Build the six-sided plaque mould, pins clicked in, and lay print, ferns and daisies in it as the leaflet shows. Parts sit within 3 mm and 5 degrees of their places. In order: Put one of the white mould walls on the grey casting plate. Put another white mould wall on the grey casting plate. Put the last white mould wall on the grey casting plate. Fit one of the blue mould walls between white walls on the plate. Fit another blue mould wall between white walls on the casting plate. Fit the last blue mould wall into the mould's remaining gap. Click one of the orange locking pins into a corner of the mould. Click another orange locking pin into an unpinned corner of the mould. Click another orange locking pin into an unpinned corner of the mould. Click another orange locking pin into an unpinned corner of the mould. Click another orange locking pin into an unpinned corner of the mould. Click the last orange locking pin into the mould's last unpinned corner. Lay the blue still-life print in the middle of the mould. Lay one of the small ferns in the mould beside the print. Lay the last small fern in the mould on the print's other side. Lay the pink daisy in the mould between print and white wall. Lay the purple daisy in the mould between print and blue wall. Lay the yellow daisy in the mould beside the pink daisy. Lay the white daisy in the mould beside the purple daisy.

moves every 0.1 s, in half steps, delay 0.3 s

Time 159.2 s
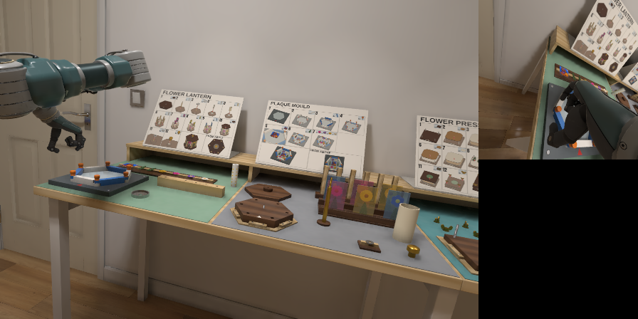C512 R351560496498600504557498582035t516513610i515580611m506544574r490540566l478539560e415485468

R564494578507560505500
R566494582507564505500
R567494583509566505500
R565496584509566505500
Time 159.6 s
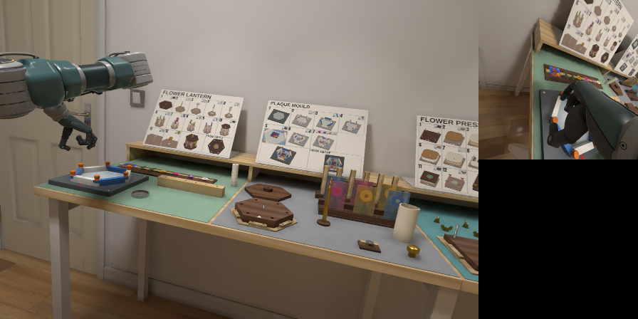C512 R360559508496600507579499562035t516513610i515580611m506544574r490540566l478539560e417487468

R566500582510566502500
R566502582510564502500
R559512576509560500500
R552526566508552498500
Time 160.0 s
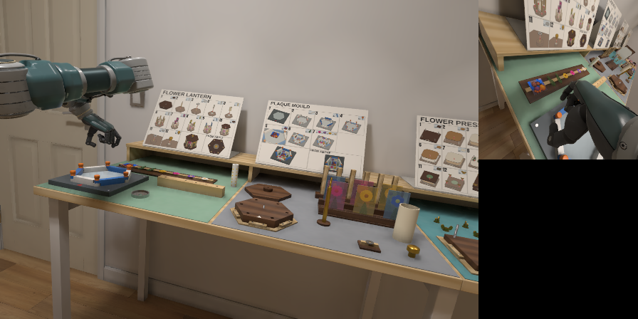C512 R376559528498599515599500512035t516513610i515580611m506544574r490540566l478539560e415491470

R532554544506534499500
R518576523504518498500
R505572506504508498500
R500550500
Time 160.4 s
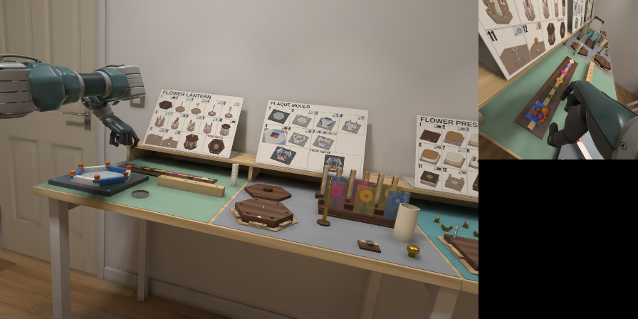C512 R387563542504598519597500477035t516513610i515580611m506544574r490540566l478539560e407499474

R497522499
R497508499
hold
hold
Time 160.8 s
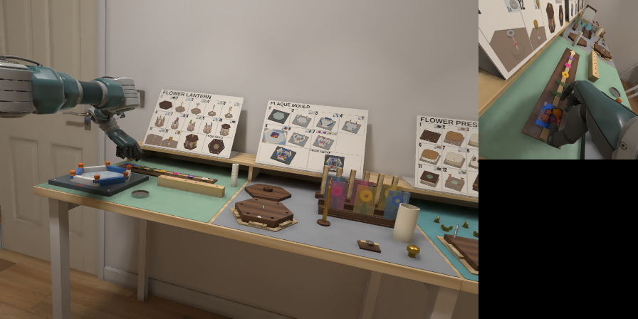C512 R388576544506598520596500472035t516513610i515580611m506544574r490540566l478539560e405506475

R495506503
R492514506500498500500
R492522506
R494522505
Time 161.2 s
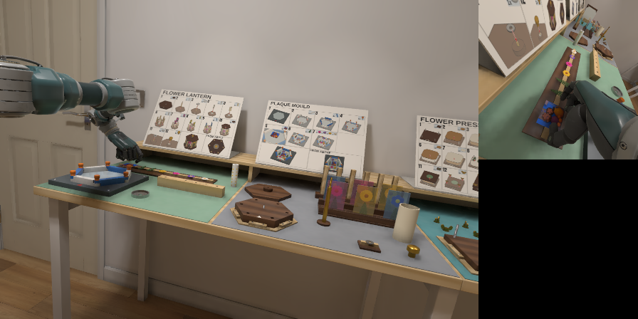C512 R388577544506598520596500472035t516513610i515580611m506544574r490540566l478539560e404506475

R495518503
R497510499
Rt500500501
Rt499500501
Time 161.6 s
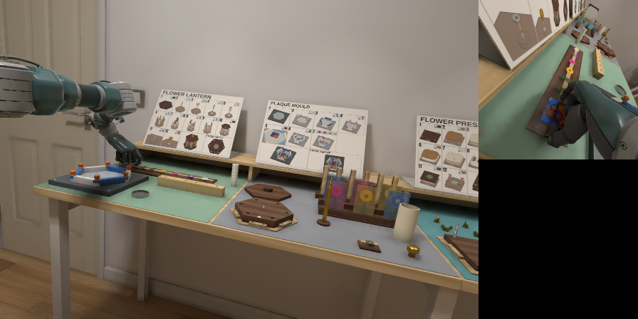C512 R387580545505598520596500473034t515513610i515581611m506544574r490540566l478539560e402509476

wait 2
Rt501505497i501495497
R497508499
R499504498t501505497
Rt499500500i500499500
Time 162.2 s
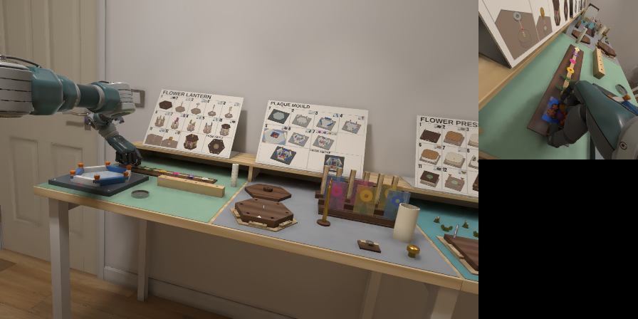C512 R387581545505598520596500473033t516514609i516580610m506544574r490540566l478539560e401509476

R501502497t499502500i500497500m500500498r500500498l501500498
Rm500500497r500500497
R498504496t499503499i500496498m500500497l501500497
Rm500500497r500500497
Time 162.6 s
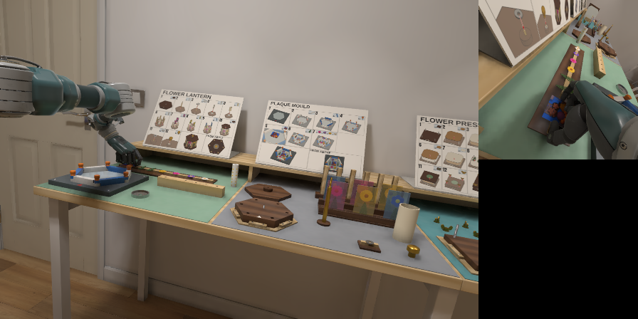C512 R387581546505598520596500473031t516516607i516579608m506544573r490540565l479540559e401509476

Rm500500497l500500498
R498504496
R498506496m500500498r500501498l500501498
hold
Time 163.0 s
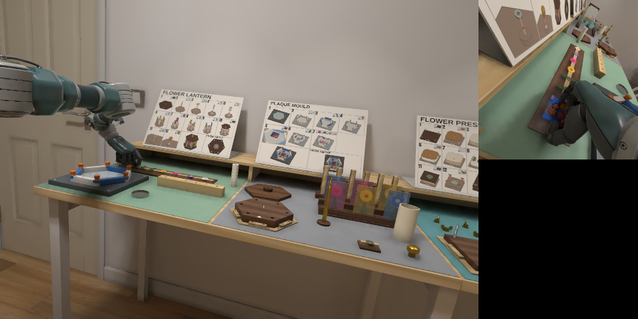C512 R387581546505598520596501473031t517516607i516580608m506544569r490540561l479540556e401509476

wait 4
R501496497
R500482496
R498450496
R496422491
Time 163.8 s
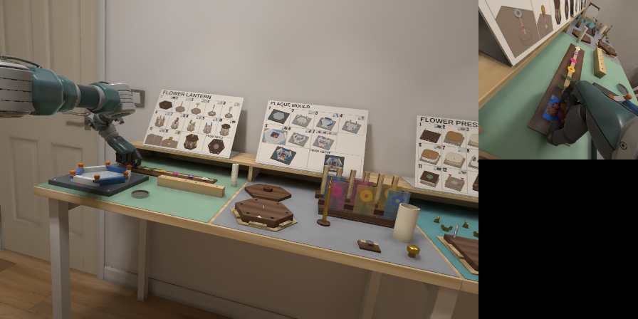C512 R387581546505598520596501473031t516516607i516580607m506544567r490541560l479541554e402509476

R497416470
R496428444
R495456411
R492480386e557454471
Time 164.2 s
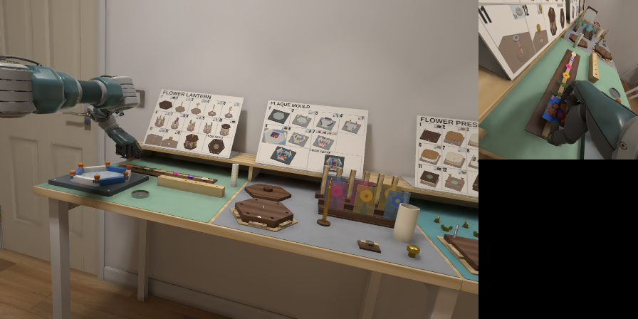C512 R387568543505598520596500473031t516516607i516580607m506544567r490541560l479541554e406501475

R491494371499500498500e544426466
R493500366e529424468
R493506366e530452470
R494512376e524466475
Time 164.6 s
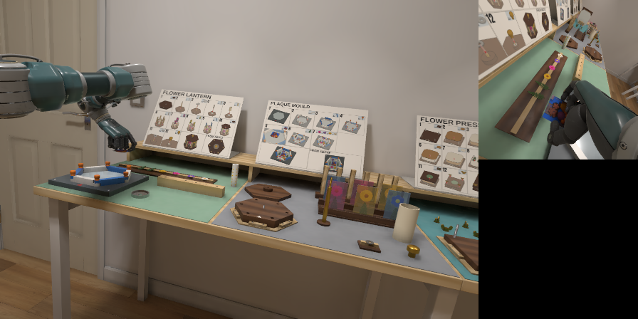C512 R386562518506598521596500473031t516516607i516580607m506544567r490541560l479541554e417489468

R495532402e506482490
R495550434496502500500e497504504
R494552465
R498540487
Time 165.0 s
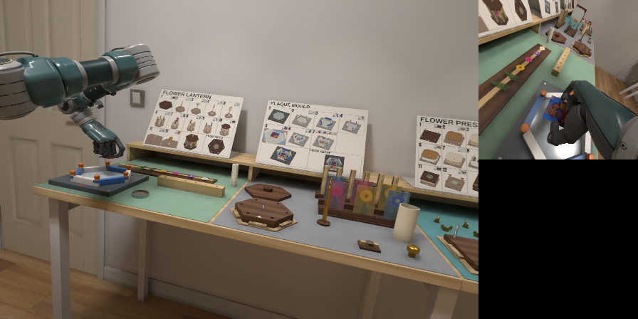C512 R385566495506598521596500473031t516516607i516580607m506544567r490541560l479541554e422480463

R498522496
hold
hold
hold
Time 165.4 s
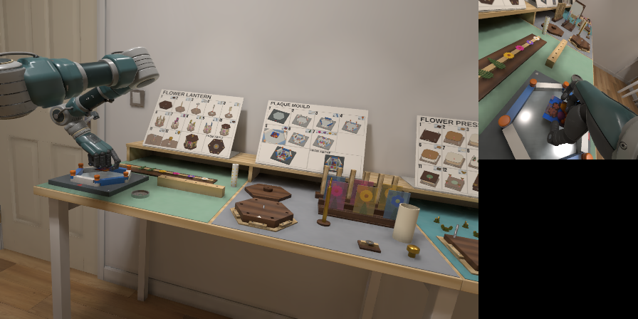C512 R385573492506598519596499473031t516516607i516580607m506544567r490541560l479541554e421484465

R492506502500498500500
R488512503
R488520503500496500500
R490524503
R494522501
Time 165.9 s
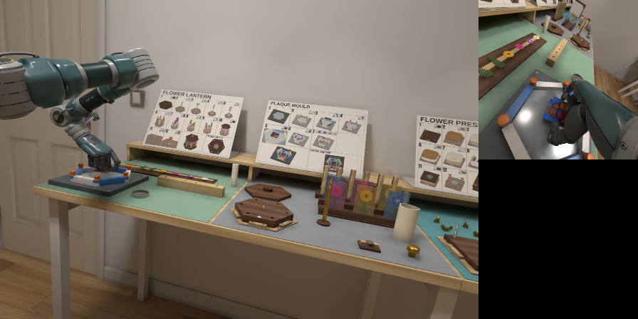C512 R384574493506598519596500473031t516516607i516580607m506544567r490541560l479541554e420485466

R496514500
R497506499
hold
hold
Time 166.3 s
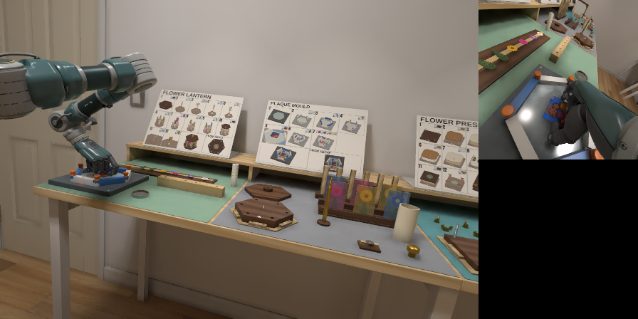C512 R383579493505598519597500475031t516516607i516580607m506544567r490541560l479541554e418488467

Rt499502499i500497500
Rt500501500i500499500
Rt500499500i500500501
Rt500498501i500501502
Rt500497502i499503504
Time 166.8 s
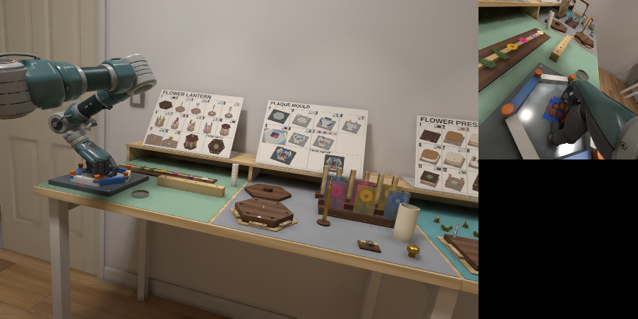C512 R383579493505598519597500475031t516516607i516580608m506544567r490541560l479541554e418489467

Rt499497503i499502502m500500502r500500502l500500502
Ri500500501m500500504r500499504l500498503
Rm500500504
Rm500500503r500500502l500500502
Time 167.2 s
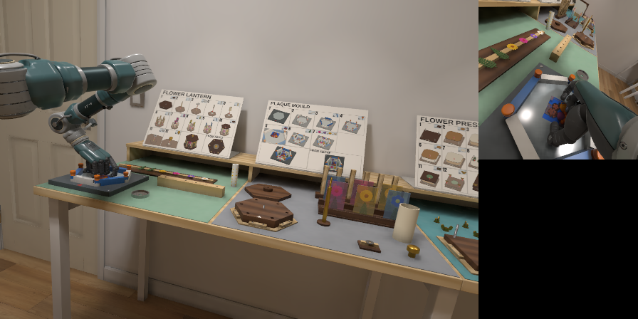C512 R383579493505598519597500475035t515513610i515582611m506544568r490541561l478540555e418488467

Rl500500501
R497500499
hold
hold
R497496499
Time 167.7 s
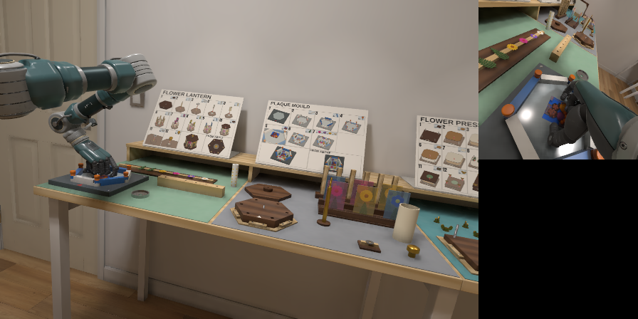C512 R383579493505598519597500475035t515513610i515582611m506544572r490540564l478539558e419488467

R497488499t500499501e498488501
R499474498r500500501e498474501
R499462498m500500501l501500501e500462500
R497452499t500500499i500499500m500500502r500500502e502456499
R497446499e502452499
R497446499l500500501e502452499
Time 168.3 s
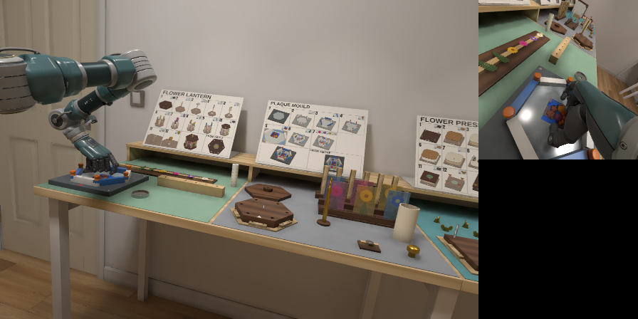C512 R383574493505598519597500475035t515512611i515582611m506544572r490540564l478539558e418483467

R496450497e502454499
R496454497e500456500
R499456498e500456500
R499454498e500456500
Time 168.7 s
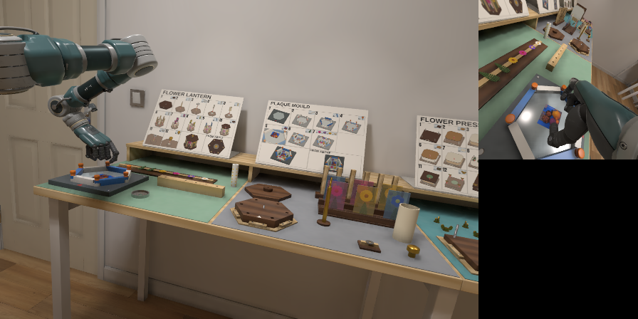C512 R383562493505598519597500475035t515513610i515581611m506544574r490540566l479539560e419473467

R497456499e500456500
R497458499e500460500
R497460499e500462500
R497462499e500464500
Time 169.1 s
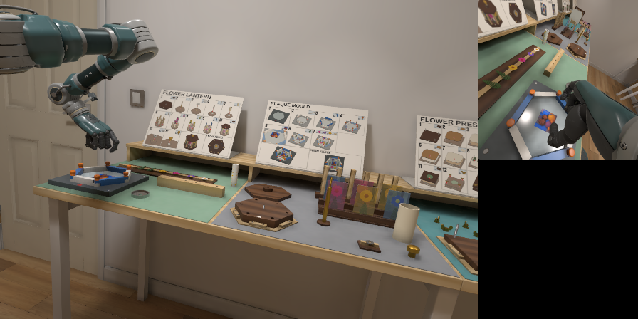C512 R383553493505598519597500475035t515513610i515581611m506544574r490540566l479539560e419463467

R497464499e500466500
R497464499e500466500
R497466499e501468502
R496476497e497472504
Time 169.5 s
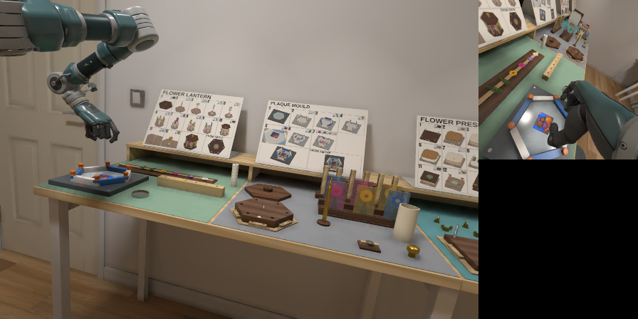C512 R383546493505598519597500475035t515513610i515581611m506544574r490540566l479539560e419455467

hold
hold
R499498498
hold
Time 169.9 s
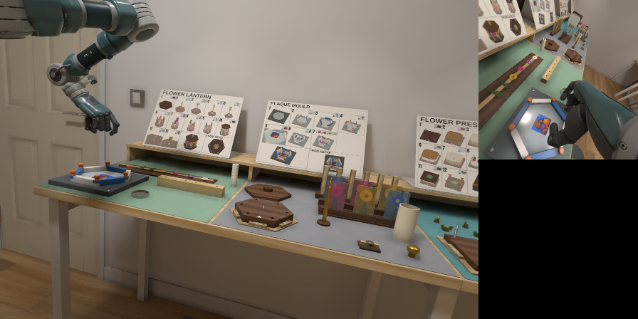C512 R383541493505598519597500475035t515513610i515581611m506544574r490540566l479539560e418450467

hold
R504498513t501503497i501497496
R512498534t501508497i501492497
R524498564t502512497i502488497
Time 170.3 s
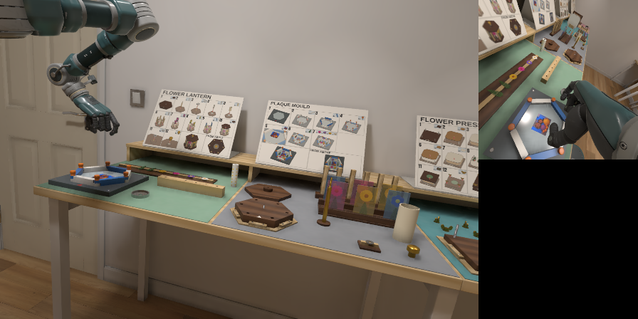C512 R383541493505598519597500475035t515513610i515581611m506544574r490540566l479539560e418450467

R536498589502502499500t500505499i500499499
R542498606t500503499i500498499m500500498r500500498l500500498
R546498613i500496500m500500501r500499500l501500500
R546500613503500501500i501495501m500500501r500500501
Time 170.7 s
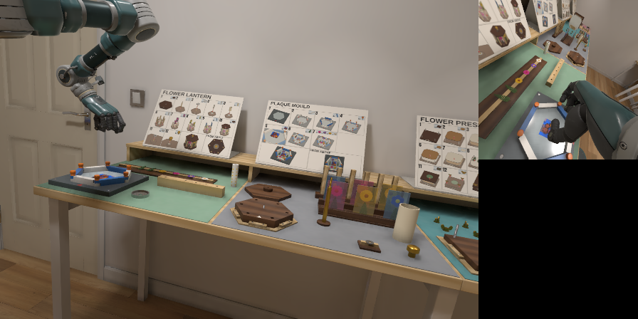C512 R390541509506598519596500474021t516522607i517573607m506544574r490540566l479539560e419451467

R543506608t501502500i501496500m500500501r500500501l500500501e482544518
R535528587t501500500i500499500e487570515
R525558561502502499500t500503500i500498499m500500498r500500498l500500499e483586515
R513592532t500503500i499500500m501500500r499500500l501500500
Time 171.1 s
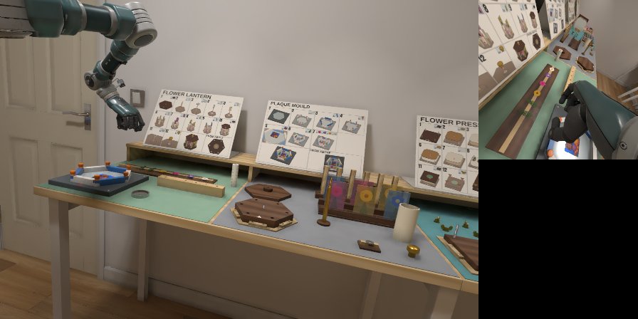C512 R398541530505598520596500473018t516523606i517568608m506544574r490540566l479539559e416456470

R501614511t500501500i500498500m500500499r500500499l500500499
R496620500t500501500i500500501m500500501r500500501l500500501e469592504
R495610498i500498500l500501500e471592496
R496582497i500501500l500500501
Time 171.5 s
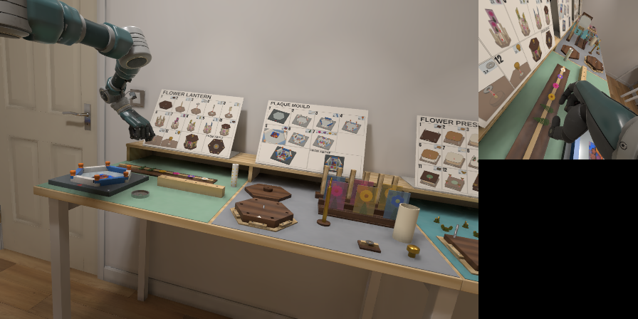C512 R402559539506598520596500472015t517526606i517567607m507544574r490540565l479539559e411473472

R496552497
R496522497
hold
hold
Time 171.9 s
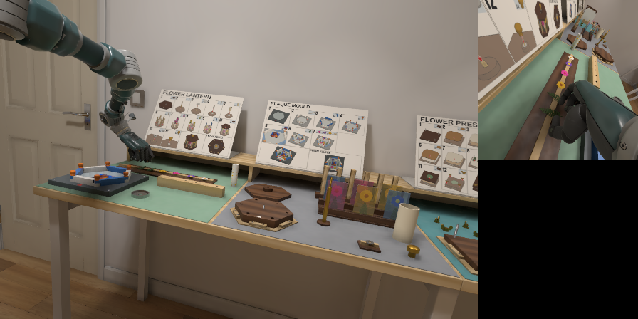C512 R402577539506598520596500473015t517526606i517567608m506544574r490540566l478539560e406488472

hold
R500506500500492500500
R502512499500486500500
R502516499500484500500
R500516500500486500500
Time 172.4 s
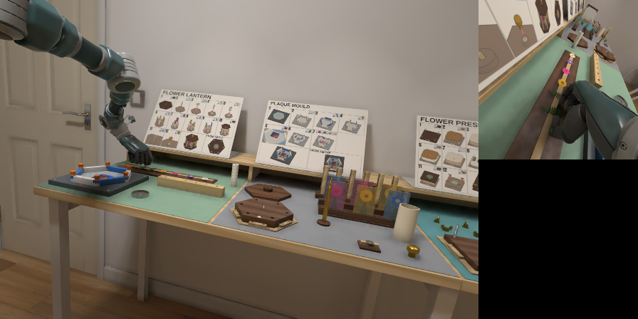C512 R402578539505598521597500475015t517526606i517568608m506544574r490540566l478539560e406488472

R499514498
R499508498
hold
hold
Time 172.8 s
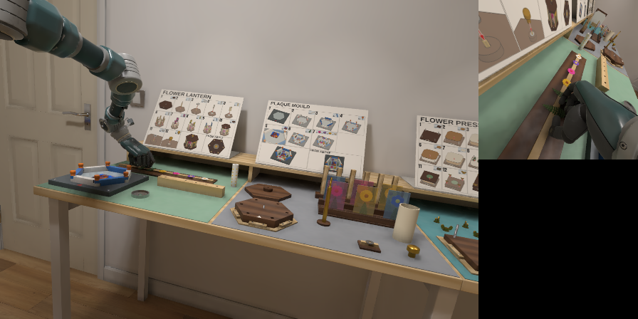C512 R402582539503598521599500483015t517526606i517568608m506544574r490540566l478539560e407489471

Rt501503500i500498501
Rt501505500i500496501
hold
Ri500496500
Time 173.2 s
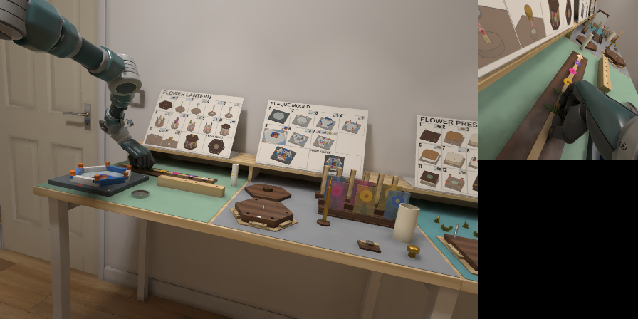C512 R403582539503598521599500483013t517527606i517567607m506544574r490540566l478539560e407490471

Rt500502500i501496500
Rt500498500i500499500
Rt500499499i501498499m500500498r500501498l501500498
Rt500500499i500498499m500500497r500500497
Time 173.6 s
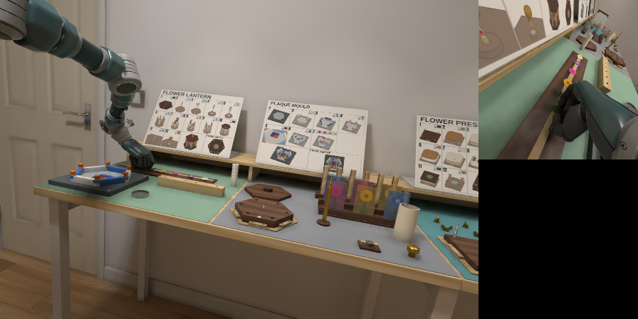C512 R403582539504598521599500483009t518530606i518564608m506544574r490540566l478539560e407490471

Rt500502500i500497500m500500497l501500497
Rt500502500m500500497r500500497
Rm500500497r500500497l500500498
R495500498m500500497l500501498
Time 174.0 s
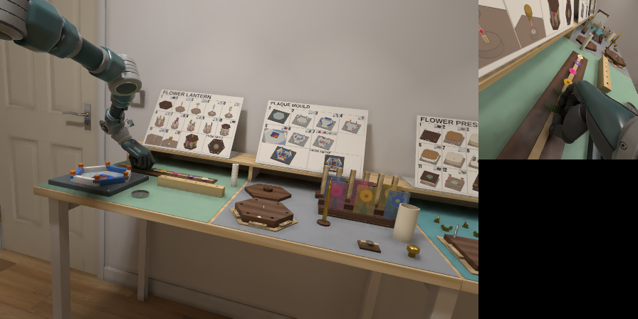C512 R403582539503598521599500483009t517530606i518564607m506544571r490540563l479539557e407490471

R495494498r500501498
R496480497
R498448496
R495420494501500502500
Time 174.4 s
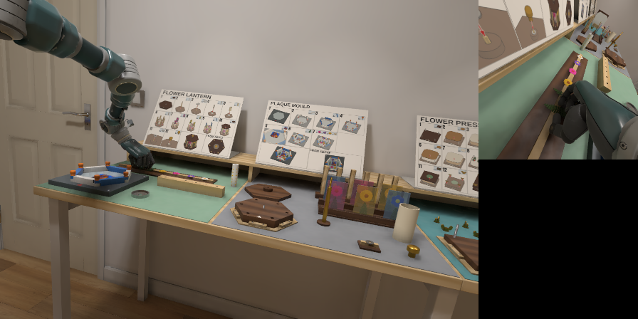C512 R402581539503598521599500484009t518530606i518564608m506544568r490540561l479540555e407489471

R485414478496500506500
R471424458493504512500
R452452432488508521500
R434478409483510528500
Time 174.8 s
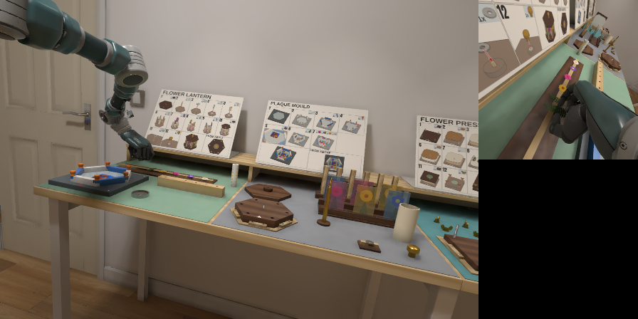C512 R401568537501598520599502484009t518530606i518563608m506544568r490541560l479540555e414479471

R428496397481510534500
R427500393482510535500
R426506391482510535500
R428510397483510535500
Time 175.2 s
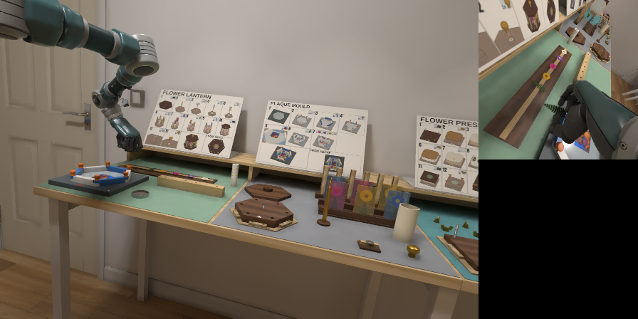C512 R387561517481598510595521475009t518530606i518563608m506544568r490541560l479540555e423475466

R440526416485508529500
R457542438490506520500
R475548466494504512500
R489540485t500502499i501496498m500500499l500500499
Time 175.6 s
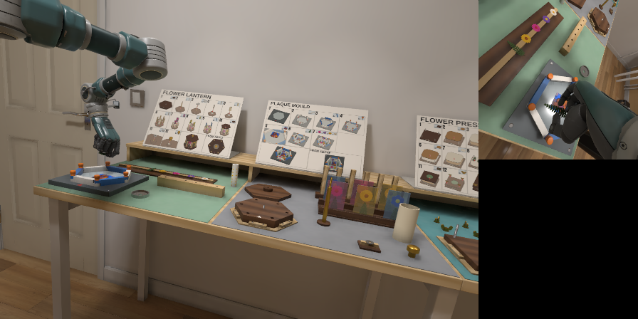C512 R375563499462593502587536467009t518530606i518563608m506544568r490541560l479540555e431479461

R496522497499500503500
hold
hold
hold
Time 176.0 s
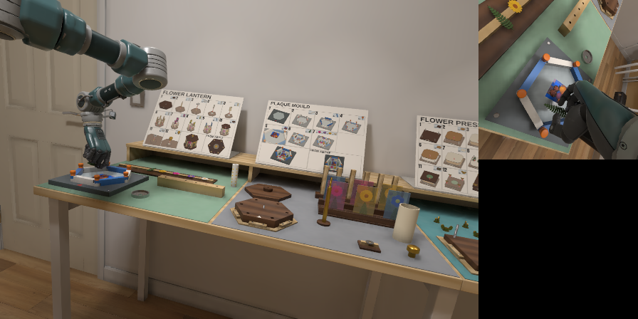C512 R372571495457590501584541465009t518530606i518563608m506544567r490541560l479540554e431484460

R494506496497502499500
R494512496496504500500
R494518496496504500500
R496522497
R496520497
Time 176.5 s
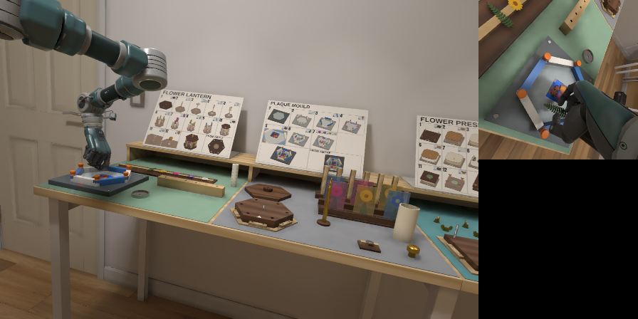C512 R371572495457590500584540463009t518530606i518563608m506544567r490541560l479540554e430485460

R496514497
R497506499500500500500
hold
hold
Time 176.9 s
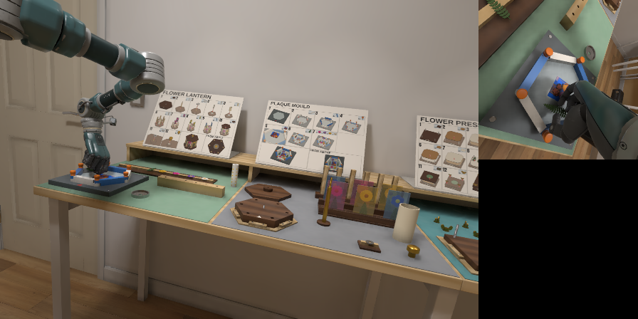C512 R371576494457590499584540462009t518530607i518563608m506544567r490541560l479540554e429488460

hold
Rt500501499i500498499
R497496499t500500501i500499500
Rt500499500i500501500
R499496498t500498500i500502500
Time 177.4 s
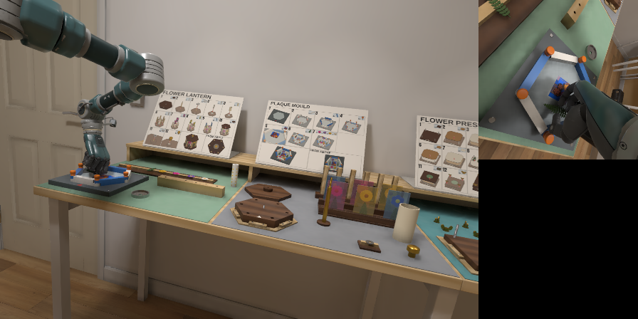C512 R371577494457590499583540462009t518530606i518563608m506544567r490541560l479540554e429488460

R499496498
R497492499m500500504r500500502l500500502
R496484497m500500505l501499503
R497470499m500500506l501498503e505478502
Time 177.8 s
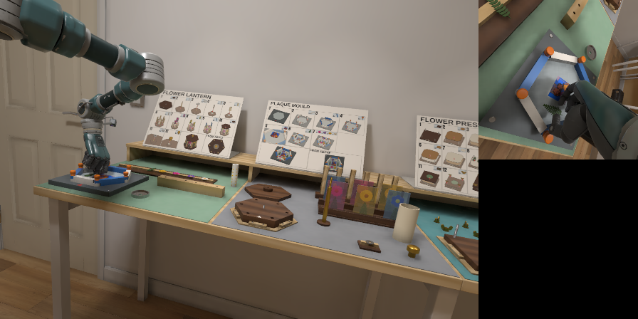C512 R371576494457590499583540462011t518528607i518565608m506544567r490541560l479540554e429488460

R500444500r500500502l501499503
R504424505501500497500r500500502l500500502
R521424521503500492500m500500501
R541438540506498484500r500500502l500500501
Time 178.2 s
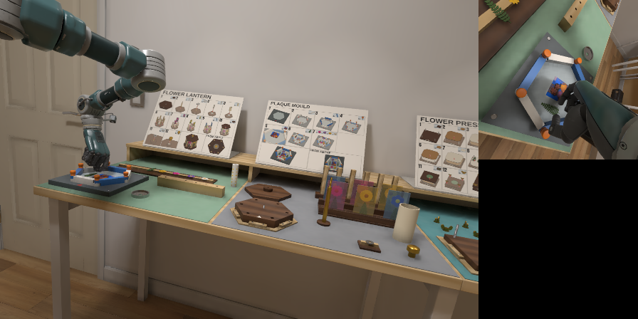C512 R371567495457590499583540462012t518528607i518565608m506544573r490541563l479538558e430483460

R562464564508496476500l500500501
R577486578511496468500
R585496586515496466500r500499501
R585498586515496466500
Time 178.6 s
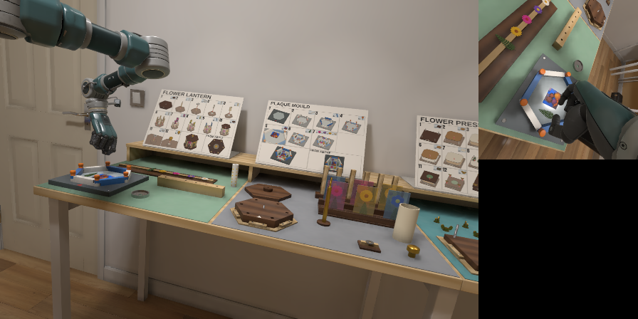C512 R380557503466594502588532464012t518528607i518565608m506543574r490541565l479539559e431475461

R585500586515496466500
R584502584517496465500
R571520570515496471500
R555546554512496479500
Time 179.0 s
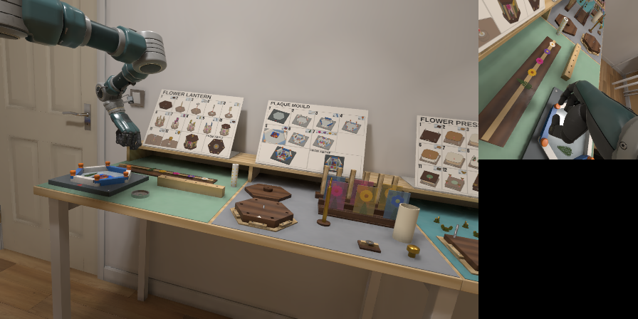C512 R402557524492599512595511470012t518528607i518565608m506543574r490540566l479539559e426472465

R533574531508498485500
R515590513
R501580502
R497554499
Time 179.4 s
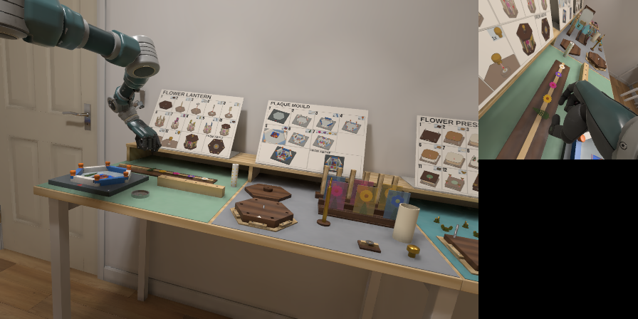C512 R412568534505598519596500472012t518528607i518565608m506543574r490540566l479539559e419478468

R497524499
R498508496
hold
hold
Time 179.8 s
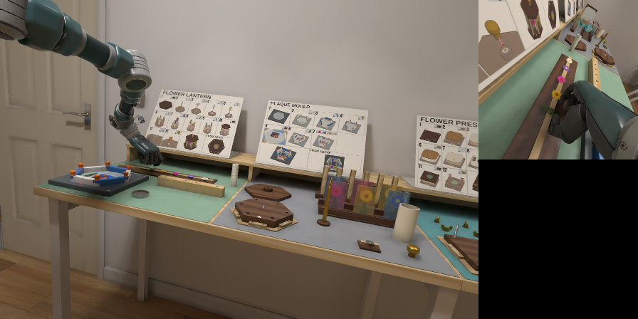C512 R413578535505598519596500472012t518528607i518565608m506543574r490540566l479539559e415487469

R498504501502504499500t499498500i499502500
R497510504502508499500
R495516504502510499500
R497518504502510499500
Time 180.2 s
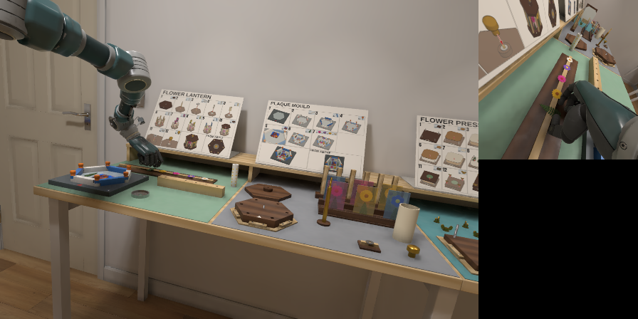C512 R413578535506598520596500471012t518527607i518566608m506543574r490540566l479539559e415487469

R498514501
R500508500
hold
hold
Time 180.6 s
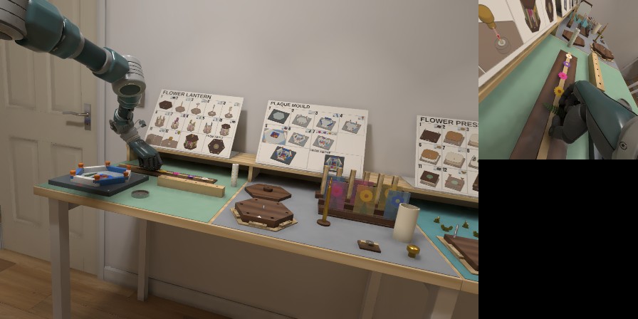C512 R413582536507598521594500465014t517526606i517567608m506543574r490540566l479539559e410491469

Rt501503500i501497500
R499504498500500500500t501505500i501495500
hold
Ri500496500
R498502496t500500501i499500500
